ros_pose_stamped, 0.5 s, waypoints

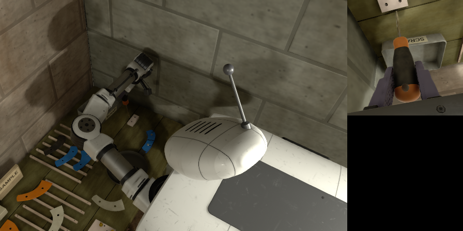R 693 -412 163, 40 3 -92, -5 100 1, 32. Base. Camera 83 434 1237, 26 -60 -76, -87 -49 9
pose: {position: {x: 0.6926, y: -0.4125, z: 0.1632}, orientation: {x: -0.023, y: 0.979, z: 0.009, w: 0.205}}
gripper: {position: 0.0316}
base: {forward: 0.0000, left: 0.0000, turn_left: 0.000}

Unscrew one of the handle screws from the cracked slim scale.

pose: {position: {x: 0.6571, y: -0.4148, z: 0.1644}, orientation: {x: -0.027, y: 1.000, z: 0.005, w: 0.012}}
gripper: {position: 0.0276}
base: {forward: 0.0001, left: 0.0000, turn_left: 0.000}
